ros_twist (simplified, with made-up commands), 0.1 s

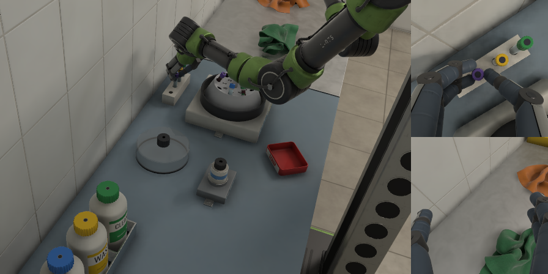R 453 -606 257, 60 -60 -54, -72 -69 -4, 126, tips 0 -75 146, 12 74 147, -12 74 147. L 594 -107 85, 41 -19 -89, -60 -79 -11, 10, tips 0 14 146, 12 -12 147, -12 -13 147. Base. Camera 173 1145 973, 18 -74 -65, -94 -32 11

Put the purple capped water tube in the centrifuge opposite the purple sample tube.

right_twist: {linear: {x: 0.000, y: 0.000, z: 0.000}, angular: {x: 0.00, y: 0.00, z: 0.00}}
right_gripper: {position: 0.126}
right_thumb: {thumb_x: 0.000, thumb_y: 0.000, thumb_z: 0.000}
right_index: {index_x: 0.000, index_y: 0.000, index_z: 0.000}
right_middle: {middle_x: 0.000, middle_y: 0.000, middle_z: 0.000}
left_twist: {linear: {x: 0.000, y: 0.000, z: 0.000}, angular: {x: 0.00, y: 0.00, z: 0.00}}
left_gripper: {position: 0.000}
left_thumb: {thumb_x: 0.000, thumb_y: -0.042, thumb_z: -0.010}
left_index: {index_x: 0.000, index_y: 0.024, index_z: -0.017}
left_middle: {middle_x: 0.000, middle_y: 0.024, middle_z: -0.009}
cmd_vel: {linear: {x: 0.000, y: 0.000}, angular: {z: 0.00}}
